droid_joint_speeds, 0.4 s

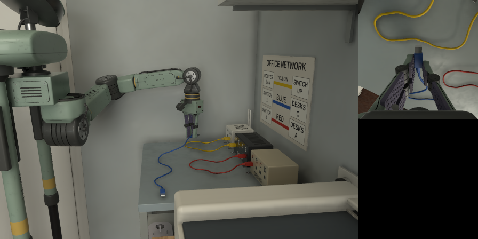R joints -79 103 82 97 -104 -97 -56, 676 246 89, 0 0 -100, 58 -81 0, 14. Torso joints 580. Base. Camera 471 -937 441, 12 96 -23, 99 -13 -2

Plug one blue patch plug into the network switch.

[0.42, -0.01, 0.06, -0.32, 0.04, -0.02, 0.62, 1.00, -0.002, 0.000, 0.000, 0.000]
